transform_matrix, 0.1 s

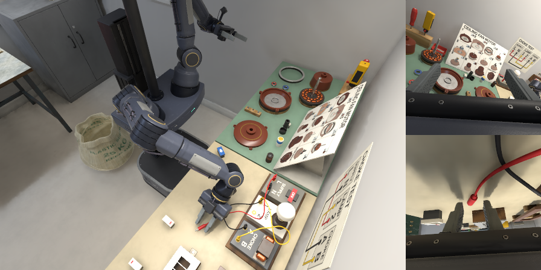R 575 -385 25, -7 -71 -70, 99 -10 1, 34. L 237 387 283, 99 -13 -7, -9 -90 43, 110. Base. Camera 750 -560 876, -39 47 -79, 80 60 -4
right matrix: 0.074 0.995 -0.068 0.575 0.701 -0.100 -0.706 -0.385 -0.710 0.005 -0.705 0.025; gripper: 0.034
left matrix: 0.120 -0.086 0.989 0.237 0.421 -0.898 -0.129 0.387 0.899 0.432 -0.071 0.283; gripper: 0.110
base: 0.000 0.000 0.000

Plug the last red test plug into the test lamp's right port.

right matrix: 0.074 0.995 -0.066 0.576 0.701 -0.099 -0.706 -0.385 -0.710 0.006 -0.705 0.018
left matrix: 0.119 -0.086 0.989 0.237 0.421 -0.898 -0.129 0.387 0.899 0.432 -0.070 0.283
